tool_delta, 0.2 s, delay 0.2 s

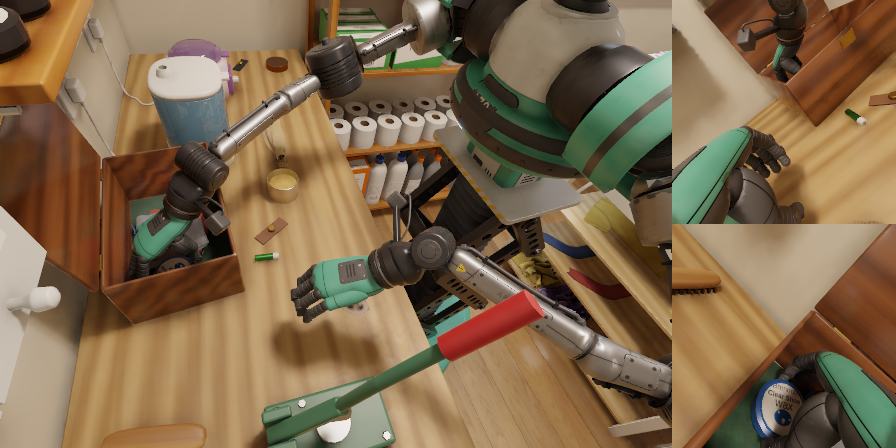R -243 564 317, 4 100 -6, -83 0 -55, 60, tips 15 8 124, 24 84 125, 6 82 125, -10 43 56, -22 42 51. L 27 529 264, -18 98 2, 98 18 13, 44, tips 15 -17 124, 21 -76 125, 4 -76 125, -13 -77 122, -28 -78 109. Base. Camera 614, 7 78 63, 100 -10 0

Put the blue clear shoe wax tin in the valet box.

R498500523500500500485t501522498i499487499m500490498r500500500l500500500 L500500500500500500501t500500500i500500500m500500500r500500500l500500500 B500500500
